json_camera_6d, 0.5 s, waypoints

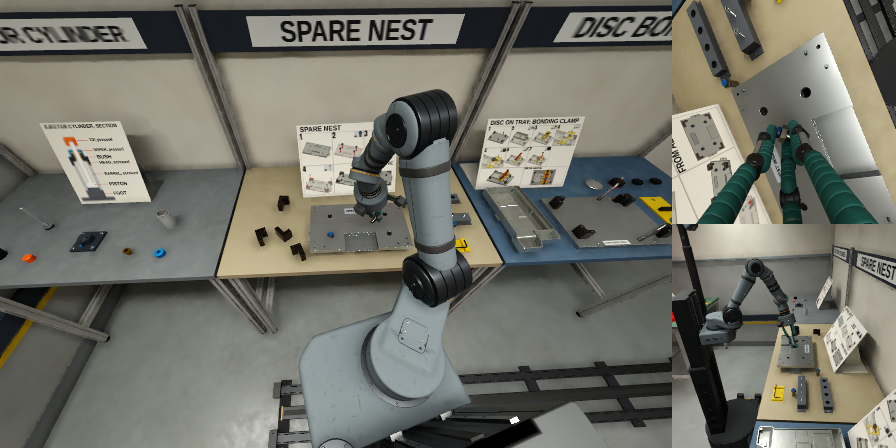R 148 -33 886, 24 35 90, 37 83 -42, 22. Base. Head -17 52. Camera 785, 0 -62 -78
{"arm": {"position": [0.148, -0.033, 0.886], "rotation": [0.898, -0.434, -0.074, 0.367, 0.830, -0.420], "gripper": 0.022}, "base": [0.000, 0.000, 0.000], "head": [-0.291, 0.901]}

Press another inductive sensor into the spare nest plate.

{"arm": {"position": [0.178, -0.005, 0.858], "rotation": [0.711, -0.474, -0.519, 0.458, 0.873, -0.170], "gripper": 0.000}, "base": [0.000, 0.000, 0.000], "head": [-0.291, 0.901]}
